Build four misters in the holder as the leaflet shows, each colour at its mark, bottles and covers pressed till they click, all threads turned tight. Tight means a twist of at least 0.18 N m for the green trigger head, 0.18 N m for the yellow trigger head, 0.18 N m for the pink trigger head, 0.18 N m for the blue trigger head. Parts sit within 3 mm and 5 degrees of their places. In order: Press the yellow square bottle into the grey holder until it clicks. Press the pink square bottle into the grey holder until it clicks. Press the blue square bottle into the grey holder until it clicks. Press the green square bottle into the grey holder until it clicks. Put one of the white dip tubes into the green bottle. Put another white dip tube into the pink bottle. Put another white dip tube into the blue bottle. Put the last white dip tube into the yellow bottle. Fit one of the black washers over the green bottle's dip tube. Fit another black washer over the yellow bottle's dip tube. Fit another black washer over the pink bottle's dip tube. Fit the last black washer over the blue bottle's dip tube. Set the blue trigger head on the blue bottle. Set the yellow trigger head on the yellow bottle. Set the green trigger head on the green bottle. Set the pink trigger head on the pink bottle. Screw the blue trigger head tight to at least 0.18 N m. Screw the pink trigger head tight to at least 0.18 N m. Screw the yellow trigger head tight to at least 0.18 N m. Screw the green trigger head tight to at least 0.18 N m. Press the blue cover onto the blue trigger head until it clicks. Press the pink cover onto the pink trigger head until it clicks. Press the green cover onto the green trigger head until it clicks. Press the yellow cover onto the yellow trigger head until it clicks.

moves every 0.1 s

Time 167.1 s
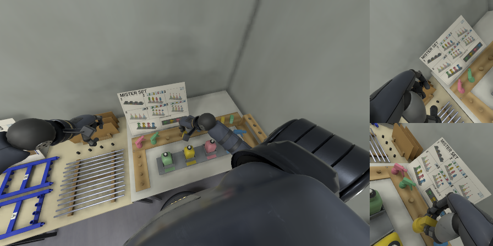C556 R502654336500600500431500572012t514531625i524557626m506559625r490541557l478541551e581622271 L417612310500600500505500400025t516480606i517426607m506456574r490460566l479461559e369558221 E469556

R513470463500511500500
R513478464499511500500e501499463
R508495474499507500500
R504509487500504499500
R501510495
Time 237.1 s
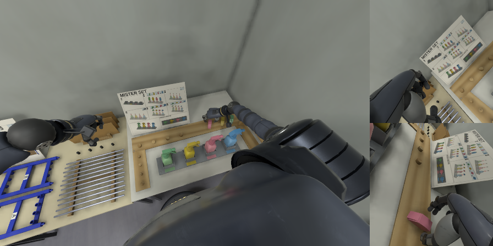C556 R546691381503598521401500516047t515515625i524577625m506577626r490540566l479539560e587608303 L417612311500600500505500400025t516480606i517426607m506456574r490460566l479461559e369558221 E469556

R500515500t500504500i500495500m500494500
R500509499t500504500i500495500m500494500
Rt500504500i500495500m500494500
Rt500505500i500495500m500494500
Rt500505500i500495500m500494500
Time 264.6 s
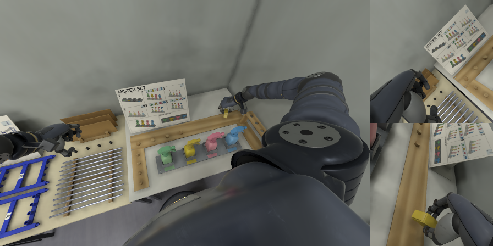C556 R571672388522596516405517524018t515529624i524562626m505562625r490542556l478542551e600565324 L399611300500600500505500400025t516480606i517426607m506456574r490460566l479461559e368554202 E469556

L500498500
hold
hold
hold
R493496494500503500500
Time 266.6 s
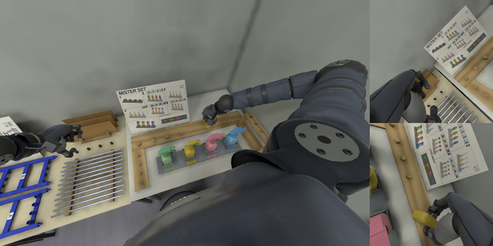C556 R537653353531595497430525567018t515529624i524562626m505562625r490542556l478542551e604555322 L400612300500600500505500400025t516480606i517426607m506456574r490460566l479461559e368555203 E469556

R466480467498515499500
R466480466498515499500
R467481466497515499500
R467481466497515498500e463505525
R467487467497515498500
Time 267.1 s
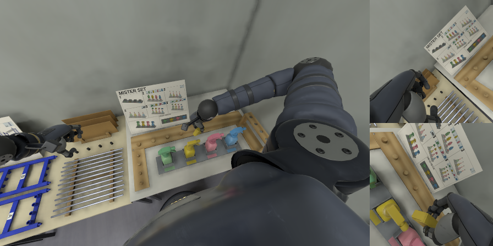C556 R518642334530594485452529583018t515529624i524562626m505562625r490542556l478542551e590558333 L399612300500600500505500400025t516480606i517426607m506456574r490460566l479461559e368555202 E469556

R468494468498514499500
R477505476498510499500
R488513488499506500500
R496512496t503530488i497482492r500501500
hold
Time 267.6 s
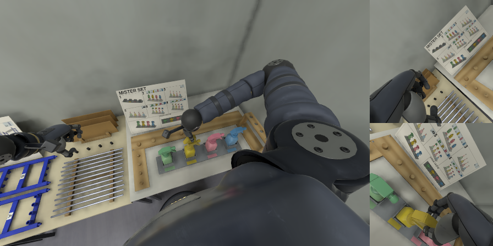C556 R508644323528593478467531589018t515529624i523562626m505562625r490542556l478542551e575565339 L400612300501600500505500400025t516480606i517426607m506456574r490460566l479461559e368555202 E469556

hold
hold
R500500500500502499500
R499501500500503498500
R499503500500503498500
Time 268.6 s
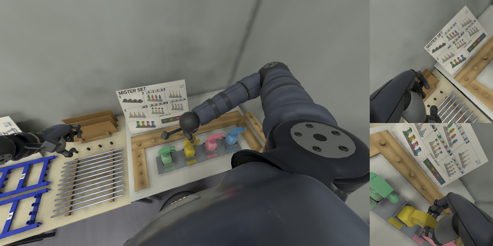C556 R508646322529593477471532590018t514529624i523562625m505562625r490543556l478542551e573567339 L399612300500600500505500400025t516480606i517426607m506456574r490460566l479461559e368555202 E469556

R502500495502500500500
R501501496504500501500
R501501495507500502500e497503501
R502502495509500503500e495505500
R502503496509500503500
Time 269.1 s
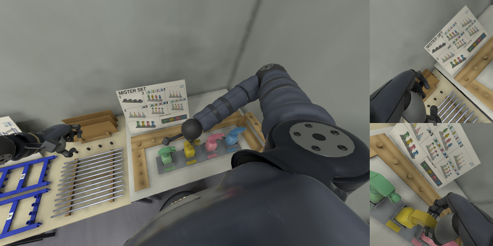C556 R508647321526596487470521593018t515529624i523562625m505562625r490543556l478542551e572569339 L400612300500600500505500400025t516480606i517426607m506456574r490460566l479461559e368555202 E469556

R501503497509500503500
R500503498507500502500
R500503499505500502500
Rt502529488i498482493
hold
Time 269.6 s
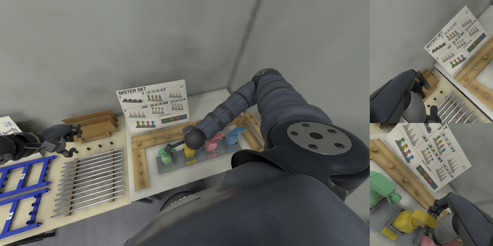C556 R509648321522597498470509595018t514529624i523562625m505562625r490543556l478542551e570572339 L400612300500600500505500400025t516480606i517426607m506456574r490460566l479461559e368555202 E469556

hold
R500506500500503500500t504534486i497480492m500482491
R500513500500507500500t504535485m500481491
R500515500500508500500t504536484m499481490
R500513500500507500500
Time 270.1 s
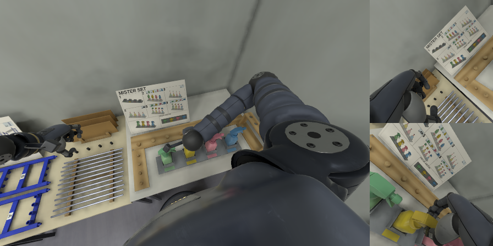C556 R508652321522597496477509597018t512529624i522561625m505562625r490543556l478542551e568575338 L399612300500600500505500400025t516480606i517426607m506456574r490460566l479461559e368555202 E469556

R501511500
R502510500499502499500t509538483i499482493m503482492
hold
hold
R501502499t506530489i498487495m498487494
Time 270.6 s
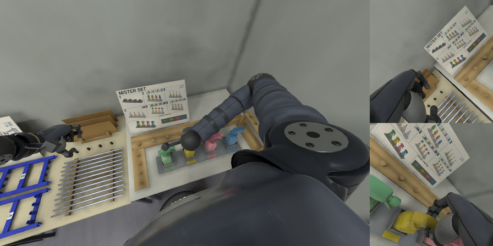C555 R508652322522597496482508598017t512528624i524560625m508561624r490543556l478542551e567576339 L399612300500600500505500400025t516480606i517426607m506456574r490460566l479461559e367555203 E469556

R500496499t501510497i499496498m498495498e500495502
R500494499t498499500i499500500m499500500
R500490499t498498500i499501500m499501500
R500483500t499497500i499502500m499502500
R497478501500499501500t500497499i500504499m499503499
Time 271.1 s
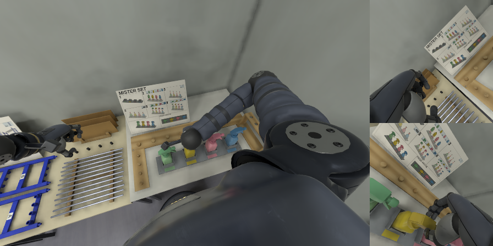C556 R508648321522597495481509598023t511526624i523562625m506564625r490543556l478542551e568574339 L400612300501600500505500400025t516480606i517426607m506456574r490460566l479461559e368555202 E469556

R487474506500496502500t502492500i501511500m500510500r500499502l500498504
R476470513501494504500t503494500r500498506l500499503
R469470516501492505500r500499504l501498506e490480508
R466472517501491505500t502499500i500503500l501500503
R465472517500491506500r500500502l500500503
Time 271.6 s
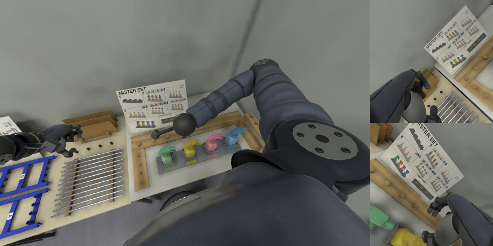C556 R495633328516599499469506595040t514519624i523573625m506574625r490541561l479540556e565565342 L400612300501600500505500400025t516480606i517426607m506456574r490460566l479461559e368555202 E469556

R465472517500492506500l500500502
R465473517500492506500r500500502
R465473518500491506500r500500502
R466474518500491506500r500500502l500500501e490485503
R469476516500492506500r500500502e492485503
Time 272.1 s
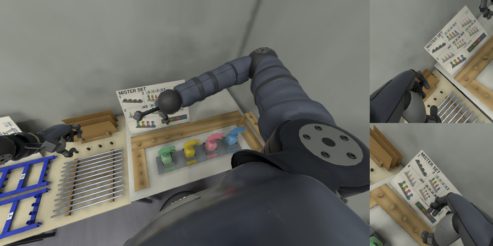C556 R476618337505600500454503589041t514519624i523574625m506574625r490541564l478540558e560557344 L400612300500600500505500400025t516480606i517426607m506456574r490460566l479461559e368555202 E469556

R476481512500494505500
R484487508500496503500r500499501l501499501
R492493504500498502500r500499501
hold
hold
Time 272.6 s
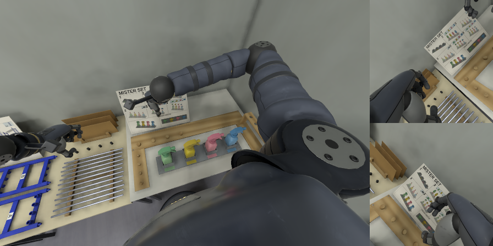C556 R468612341500600500448500585041t514519624i523574625m506574625r490540566l479539560e558554345 L400612300500600500505500400025t516480606i517426607m506456574r490460566l479461559e368555202 E469556

L500500500
hold
hold
hold
hold
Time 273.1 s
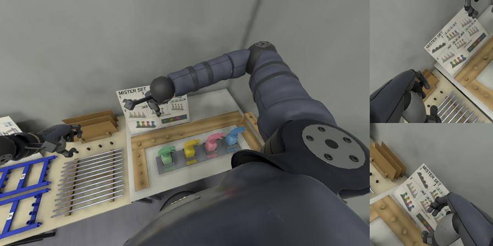C556 R468612341500600500448500585041t514519624i523574625m506574625r490540566l479539560e558554345 L399612300500600500505500400025t516480606i517426607m506456574r490460566l479461559e368555202 E469556

hold
hold
hold
hold
hold
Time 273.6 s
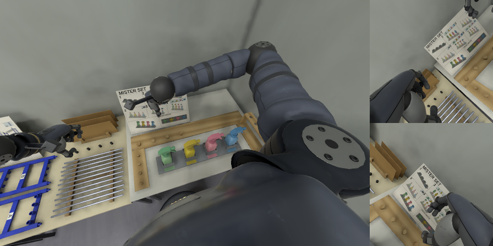C556 R468612341500600500448500585041t514519624i523574625m506574625r490540566l479539560e558554345 L399612300500600500505500400025t516480606i517426607m506456574r490460566l479461559e368555202 E469556

done
